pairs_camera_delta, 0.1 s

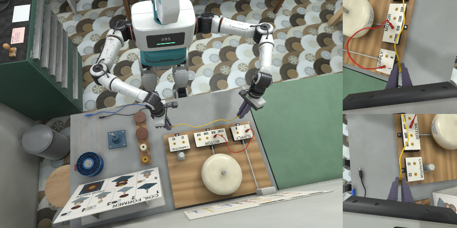R -13 68 1090, 27 48 84, -6 88 -48, 10. L 382 6 1118, -14 62 77, -51 -71 48, 10. Base. Camera 1135, 1 -37 -93

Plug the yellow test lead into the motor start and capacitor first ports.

R: position x=+2 y=+4 z=-9 rotation rx=-0.8 ry=+9.2 rz=-1.0 grip=-10 | L: position x=-4 y=+5 z=-8 rotation rx=-5.5 ry=-8.0 rz=-0.6 grip=-10 | base forward=+0 left=+0 turn_left=+0.0
